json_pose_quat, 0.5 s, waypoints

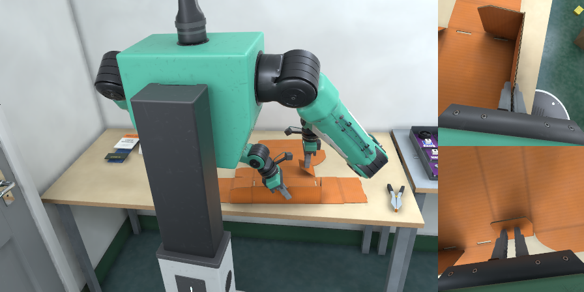R 549 -250 50, -2 7 -100, 99 17 0, 14. L 328 -198 44, 10 -50 -86, -98 -18 -2, 3. Base. Camera -790 -344 925, 82 29 -50, 29 -95 -9
{"right": {"position": [0.549, -0.250, 0.050], "rotation": [0.028, -0.643, -0.765, -0.022], "gripper": 0.014}, "left": {"position": [0.328, -0.198, 0.044], "rotation": [0.164, 0.738, -0.621, 0.208], "gripper": 0.003}, "base": [0.000, 0.000, 0.000]}

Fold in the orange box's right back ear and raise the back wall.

{"right": {"position": [0.547, -0.238, 0.026], "rotation": [0.002, -0.644, -0.765, 0.002]}, "left": {"position": [0.327, -0.198, 0.043], "rotation": [0.163, 0.737, -0.624, 0.200], "gripper": 0.000}, "base": [0.000, 0.001, 0.000]}
